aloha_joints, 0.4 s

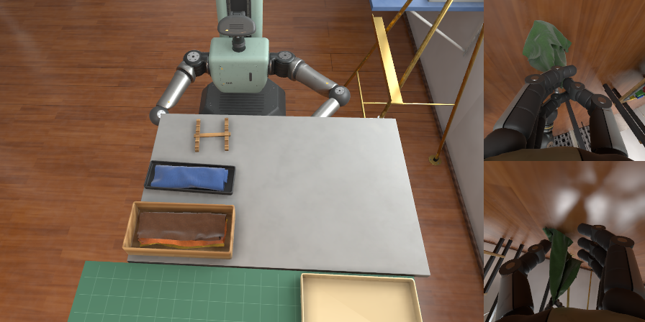R joints 81 30 -123 87 -11 3 -40, 588 -19 93, 24 62 -75, -95 0 -31, 40, tips 0 -30 145, 23 28 146, 0 28 147, -23 28 147. L joints 96 53 -107 102 -51 1 -44, 601 207 243, 29 -33 -90, 95 -1 31, 0, tips 0 6 144, 23 8 143, 0 -8 149, -23 7 143. Torso joints 55. Base. Camera 1513 134 1870, -54 -6 -84, -5 100 -4
[1.676, 0.918, -1.867, 1.780, -0.897, 0.011, -0.771, 0.00, 0.000, 0.006, 0.144, 0.023, 0.008, 0.143, 0.000, -0.008, 0.149, -0.023, 0.007, 0.143, 1.411, 0.527, -2.153, 1.515, -0.189, 0.058, -0.706, 0.32, 0.000, -0.030, 0.145, 0.023, 0.028, 0.146, 0.000, 0.028, 0.147, -0.023, 0.028, 0.147, 0.055, 0.000, 0.000, 0.000]

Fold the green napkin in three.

[1.676, 0.918, -1.867, 1.780, -0.897, 0.011, -0.772, 0.00, 0.000, -0.008, 0.137, 0.023, 0.008, 0.143, 0.000, 0.008, 0.142, -0.023, 0.007, 0.143, 1.411, 0.527, -2.153, 1.515, -0.189, 0.058, -0.706, 0.32, 0.000, -0.030, 0.145, 0.023, 0.028, 0.146, 0.000, 0.028, 0.147, -0.023, 0.028, 0.147, 0.055, 0.000, 0.000, 0.000]
